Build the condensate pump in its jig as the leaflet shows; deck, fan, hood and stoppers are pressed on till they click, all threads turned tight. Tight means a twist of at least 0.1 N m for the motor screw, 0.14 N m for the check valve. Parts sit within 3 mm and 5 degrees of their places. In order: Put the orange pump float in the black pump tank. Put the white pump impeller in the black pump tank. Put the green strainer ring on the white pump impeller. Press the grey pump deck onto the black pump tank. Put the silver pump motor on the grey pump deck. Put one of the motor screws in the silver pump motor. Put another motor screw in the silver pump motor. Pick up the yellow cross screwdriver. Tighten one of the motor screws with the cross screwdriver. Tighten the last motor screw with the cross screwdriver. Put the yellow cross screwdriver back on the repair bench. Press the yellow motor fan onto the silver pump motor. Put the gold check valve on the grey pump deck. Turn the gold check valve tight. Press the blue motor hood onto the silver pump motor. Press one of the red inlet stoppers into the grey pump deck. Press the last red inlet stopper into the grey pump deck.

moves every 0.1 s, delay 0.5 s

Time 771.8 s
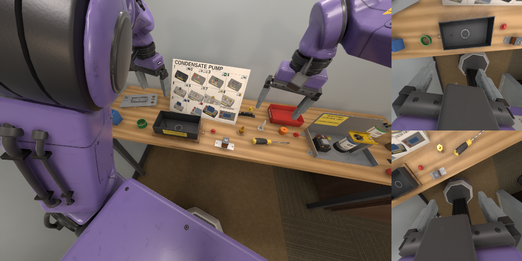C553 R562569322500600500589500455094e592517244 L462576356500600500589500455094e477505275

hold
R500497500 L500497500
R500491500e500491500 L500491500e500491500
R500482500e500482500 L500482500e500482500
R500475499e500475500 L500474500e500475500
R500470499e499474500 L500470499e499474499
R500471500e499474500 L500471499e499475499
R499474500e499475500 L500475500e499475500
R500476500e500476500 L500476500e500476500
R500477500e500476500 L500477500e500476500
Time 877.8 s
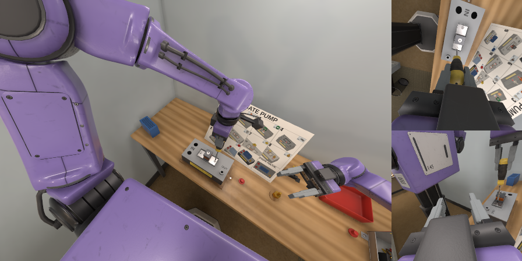C553 R571605277402506483482500598056e631566211 L525605316500600500549500587028e457505294

L500507500500504500500
L500505500500522500500
L500503498501543500500e488511523
L500503500500557500500
L500503501499561500500
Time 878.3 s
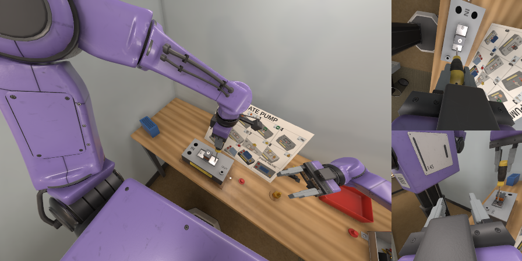C553 R571605277402506482482500598056e631566211 L525607316500600500549500587028e458506294

L499503501499561500500e482522534
L500504501499561500500
L500504501499562500500
L499504500499562500500e486527528
L499503499500562500500e486527526
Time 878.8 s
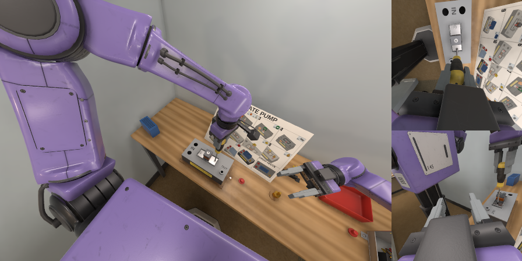C553 R571605278402506483483500598056e631566212 L525608316500600501582499557028e455509301

L499503499500562500500
L499503501499562500500
L498503501499561500500e491528520
L498503501499561500500
L498503500500562500500e493529518
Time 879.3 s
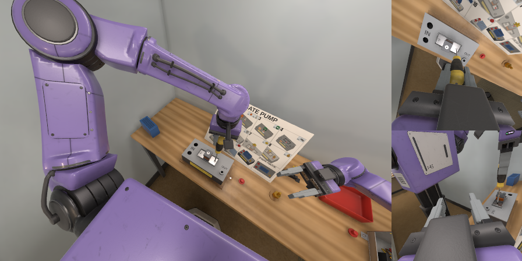C553 R571605277402506483483500598056e631566212 L525608316500600501593500462028e448519314

L500503500500562501500
L500503500500562501500
L500503501500562501500e498525513
L499503501500562500500
L499503501500562500500e497527511
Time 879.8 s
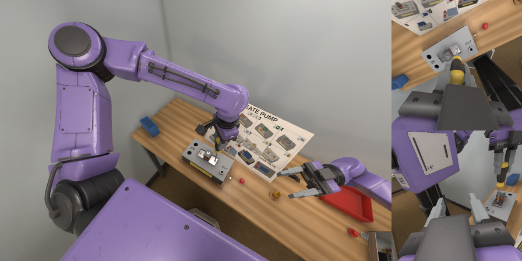C553 R571605277402506483483500598056e631566211 L524608316501600500518500402028e443531323

L499503501500561500500
L499503501500561500500e499527509
L499503501500562500500
L500503501500562500500
L500503501500562500500e502524506
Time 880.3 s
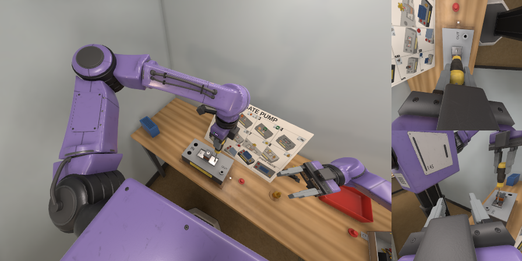C553 R571605277402506483483500598056e631566212 L524608316500600500427500432028e442542330

L500503500501562500500
L500503499501562500500e502525505
L500503501500561500500
L500503501500561500500e502527504
L500503500500562500500
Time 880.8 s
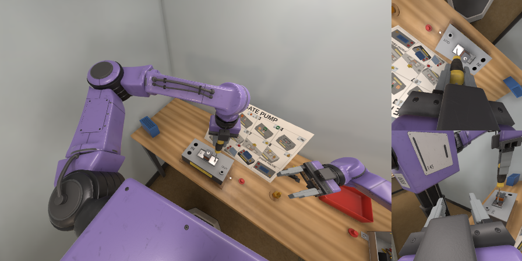C553 R571605277402506483483500598056e631566212 L524608316500600500403500525028e442552333

L501503500500562500500
L500503500500562500500e504525502
L500503500500562500500
L500503499500562500500e504529500
L500503499500558500500
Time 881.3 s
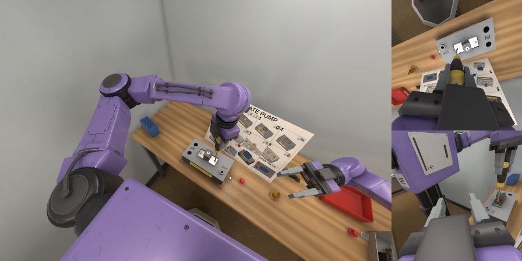C553 R571605277402506483483500598056e631566212 L524608316500600500468500595028e443563335

L499503501499539499500
L499503501499519499500
hold
hold
hold
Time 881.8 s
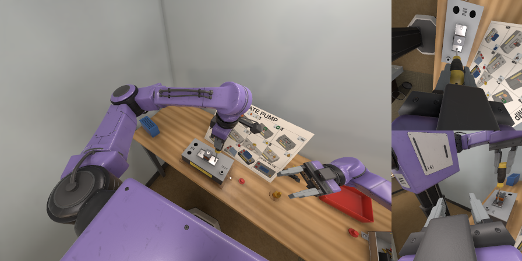C553 R571605277402506483483500598056e631566211 L525608316500600501563500578028e445573336

L500500499500496500500
L500497499500492500500
L500495499500492500500
L500494501499490500500
L500496501499475500500
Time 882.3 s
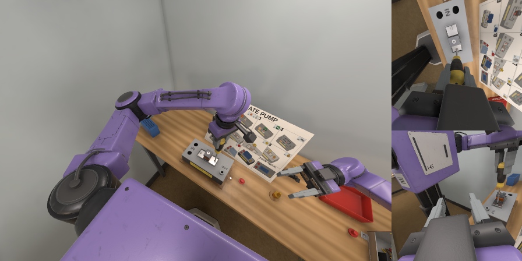C553 R571605277402506483482500598056e631566212 L524608316501600500586499551028e446578336

L500498499500456500500e497484501
L500499500500444500500
L500500500500441500500
L501499500500441500500e495477499
L500499499500441500500
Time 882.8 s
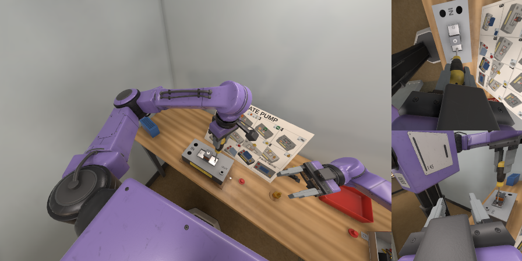C553 R571605277402506482482500598056e631566211 L524607316500600500580500560028e446575335

L500499500500440500500
L500500500500440500500e496479497
L500499500500440500500
L501499500500440500500
L500499500500440500500e497478495
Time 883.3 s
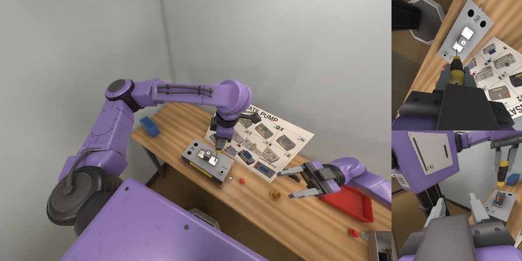C553 R571605277402505482482500598056e631566211 L525607316500600500509500600028e444565335

L500500500500440500500
L500500500500441500500e498481494
L500499500500441500500
L500499499500440500500e499479492
L500499499500440500500
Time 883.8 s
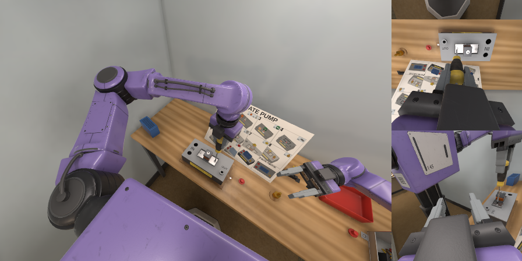C553 R571605277402506482482500598056e631566211 L525607316500600500422500563028e443554333

L499500499500440500500
L500499500500440500500e500478490
L500499500500440500500
L500499501499440500500
L500499500500441500500e502477487
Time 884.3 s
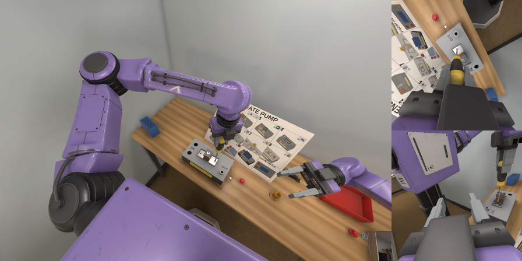C553 R571605277402506482482500598056e631566211 L525607316500600500405500470028e442544330

L498499499500441499500
L500500500500441500500
L500500501499440500500e506477482
L500499500500440500500
L500499500500440500500e507477480
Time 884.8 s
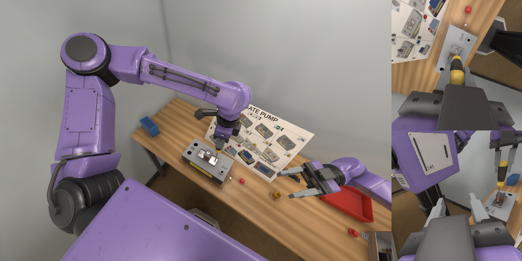C553 R571605277402506482482500598056e631566211 L525607316500600500472500404028e443533325

L500499499500440500500
L500499499500440500500e511478477
L500500500500441500500
L500500500500441500500
L500499500500440500500e514481471
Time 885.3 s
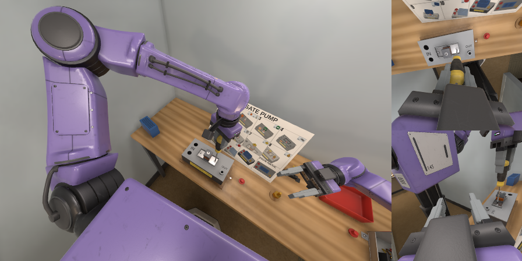C553 R571605277402506482482500598056e631566211 L525607316500600500564500423028e446522317

L500499500500444500500
L499499500500462499500
hold
hold
hold
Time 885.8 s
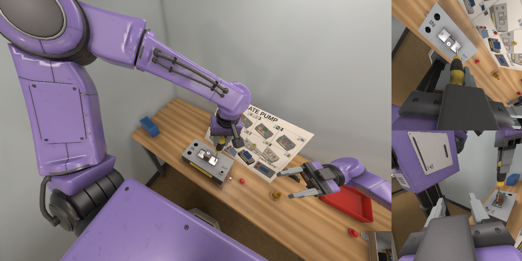C553 R571605277402506482482500598056e631566211 L525607316500600500599500510028e452512305

L499500500
L501500500500500501500
L500501501
L499503501
L498505501
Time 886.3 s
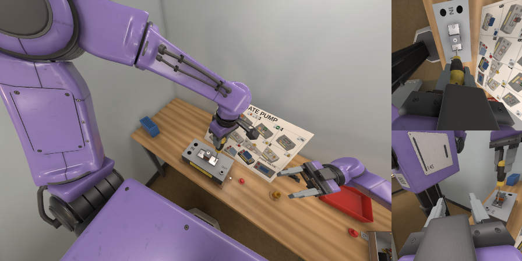C553 R571605277402506482482500598056e631566211 L525607316501600500580499560028e455507297

L497506500500501499500
L500504500500508500500
L499502499500518500500
L501502499500535501500e491511520
L499502499500551500500
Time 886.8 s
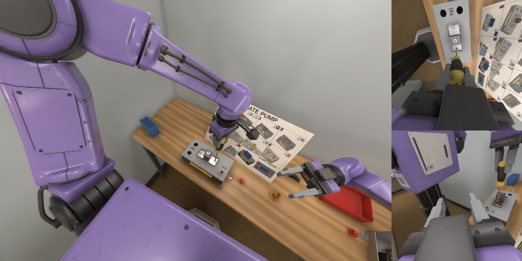C553 R571605277402506483482500598056e631566211 L524607316500600500580500560028e456507298

L501502501499561501500e484522533
L499502501499564500500
L499502501499564500500e485527531
L499502499500564500500
L500502499500565501500e489528527
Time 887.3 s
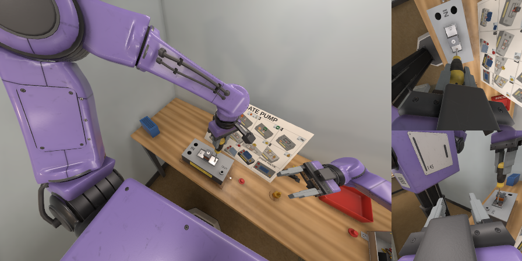C553 R571605277402506483482500598056e631566212 L524608316500600501591499541028e454509301

L500502499500565501500
L500502501499565501500
L498502501499564500500e492529521
L498502500500564500500
L498502500500564500500e494528517
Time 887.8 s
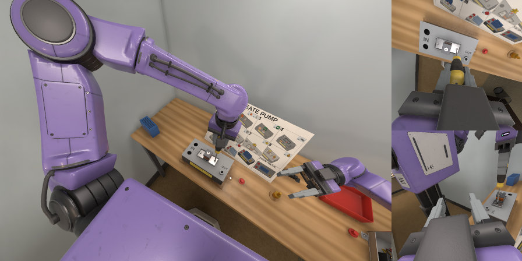C553 R571605277402506483483500598056e631566211 L524608316501600500583500445028e447519314

L500502500500564501500
L500502501500564501500e498527514
L500502500500565501500
L499502500500565500500
L499502500500565500500e498525510
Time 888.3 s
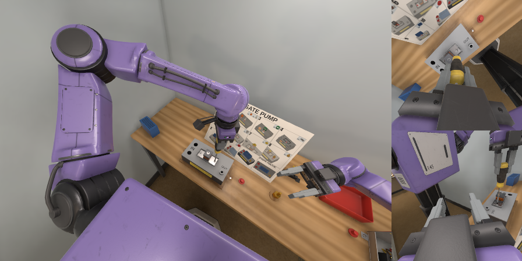C553 R571605277402506483483500598056e631566211 L524608316501600500494500400028e443532324

L499502500500564500500
L499502501500564500500e499528509
L499503500500564500500
L499503500500565500500
L500503500500565500500e501525506
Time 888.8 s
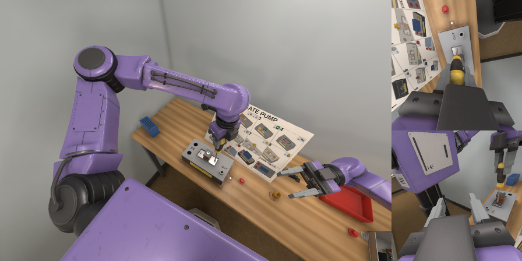C553 R571605277402506483483500598056e631566211 L524608316500600500410500455028e442543330

L499503500500564500500
L499503500500564500500e501529505
L499503500500564500500
L499503500500565500500
L501503500500565501500e506525502
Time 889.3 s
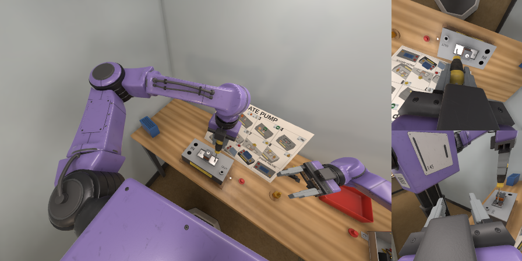C553 R571605277402506483483500598056e631566211 L524608316500600500416500555028e442554333

L501503500500564501500
L501503501499564501500e505530501
L500503500499561500500
L500503500499542500500
hold
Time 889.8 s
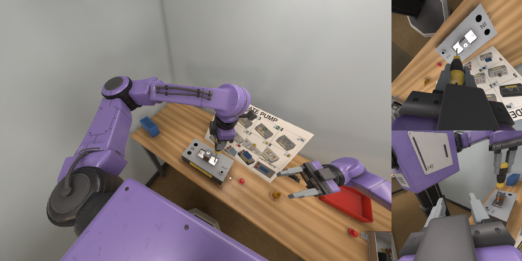C553 R571605277402506483482500598056e631566212 L524609316501600501505499600028e443565335

hold
hold
L500499500499497500500
L500496500499493500500
L498494500499492499500
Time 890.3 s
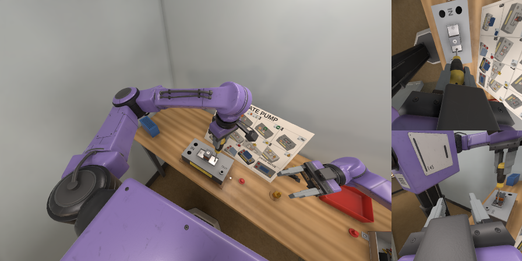C553 R571605277402506483483500598056e631566211 L524608316500600501584500554028e446574336

L498494498500490499500
L500496499500475500500
L500498499500456500500e497484500
L501500500500444500500
L500500500500441500500
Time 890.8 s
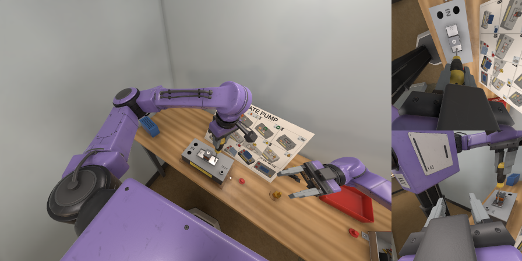C553 R571605277402505482482500598056e631566211 L524608316500600500584500554028e446574335

L500500501499441500500e495477498
L500499500500440500500
L500499500500440500500e496479497
L500499500500440500500
L500499500500441500500
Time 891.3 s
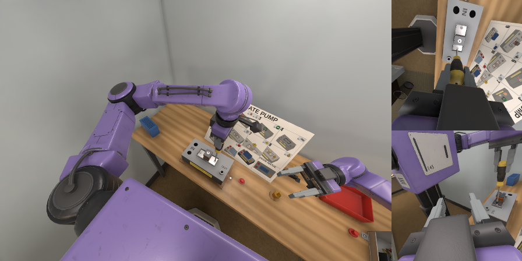C553 R571605277402505483482500598056e631566211 L524607316500600500548500588028e444568336

L500499500500440500500e498478495
L500499500500440500500
L500500500500440500500e498482495
L499500500500441500500
L499500499500441500500
